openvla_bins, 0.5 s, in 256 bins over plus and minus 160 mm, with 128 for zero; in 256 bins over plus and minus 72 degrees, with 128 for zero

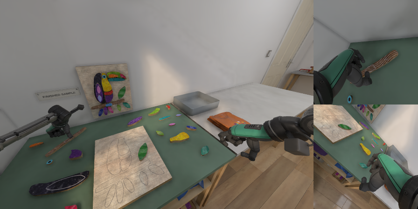R 284 172 388, 0 88 48, -61 -38 69, 25, tips 16 20 106, 17 75 108, 6 43 74, -10 40 66, -21 39 60. L -525 187 610, 1 88 48, 93 16 -32, 19, tips 16 -23 106, 17 -70 107, 6 -44 74, -10 -40 66, -21 -39 60. Base. Camera 1288, -1 -88 -48

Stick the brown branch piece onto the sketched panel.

128 128 128 128 128 128 66 128 128 128 128 128 128 128 128 128 128 128 128 128 128 128 128 150 141 128 125 127 50 128 128 128 128 128 128 128 128 128 128 128 128 128 128 128 128 128 128
